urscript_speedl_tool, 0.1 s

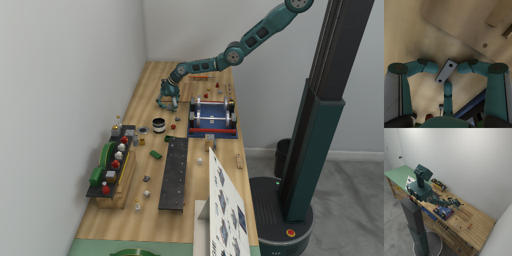R -106 857 1382, 0 100 0, 100 0 -6, 42, tips 0 -30 136, 25 14 136, -25 15 136. Base. Camera 854, 1 58 82, 100 -1 0

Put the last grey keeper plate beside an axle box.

speedl(in_tool([0.000, 0.000, 0.000, 0.00, 0.00, 0.00]), a=5)
rq_move(182)
set_thumb([0.000, 0.000, 0.000])
set_index([0.000, 0.000, 0.000])
set_middle([0.000, 0.000, 0.000])
set_base([0.000, 0.000, 0.00])
